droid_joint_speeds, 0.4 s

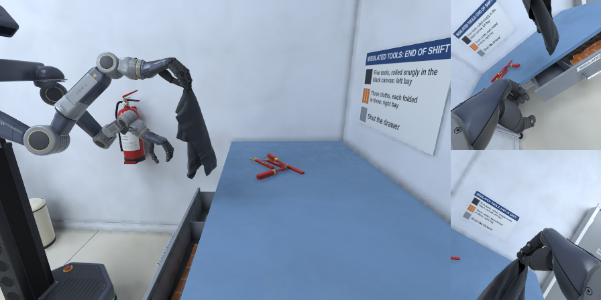R joints -10 71 -12 62 -7 -52 23, 773 -32 1257, 69 14 -71, 72 0 70, 0, tips 14 43 125, 27 48 125, 4 53 127, -13 47 122, -27 49 109. L joints 42 37 -64 97 14 -69 32, 577 165 928, 17 -5 -98, -98 0 -17, 36, tips 15 -22 124, 21 -72 125, 4 -73 125, -12 -73 122, -27 -75 109. Torso joints 612. Base. Camera 985 -817 1282, -11 95 -30, 99 11 -4

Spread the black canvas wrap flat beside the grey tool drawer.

[0.00, 0.01, 0.00, -0.05, 0.00, 0.03, 0.00, 1.00, 0.000, 0.000, 0.000, 0.000, 0.000, 0.000, 0.000, 0.000, 0.000, 0.000, 0.000, 0.000, 0.000, 0.000, 0.000, -0.02, 0.02, 0.01, -0.04, 0.01, 0.02, 0.00, 0.63, 0.000, 0.000, 0.000, 0.000, 0.000, 0.000, 0.000, 0.000, 0.000, 0.000, 0.000, 0.000, 0.000, 0.000, 0.000, 0.000, 0.024, 0.000, 0.000]
